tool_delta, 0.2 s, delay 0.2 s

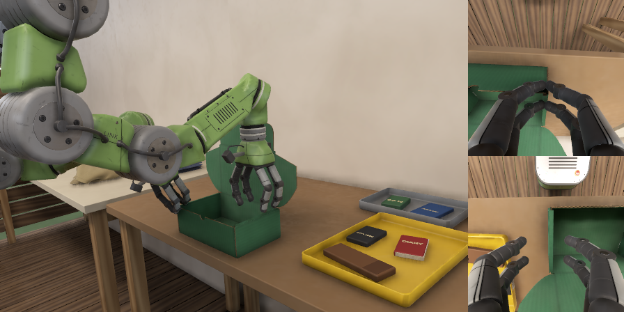R 36 280 838, 0 100 0, -68 0 74, 60, tips 19 -38 147, 18 38 147, -18 38 147, -18 -38 147. L -178 324 978, 29 91 28, -69 0 73, 0, tips 18 6 146, 18 -7 146, -18 -8 145, -18 5 143. Base. Camera 406, -1 20 98, 100 7 0

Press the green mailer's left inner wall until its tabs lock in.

R500478499500500528513t500493500i500507500m500507500r500493500 L501500502500503501507t500509501i500493501m500495501r500508504 B500500500
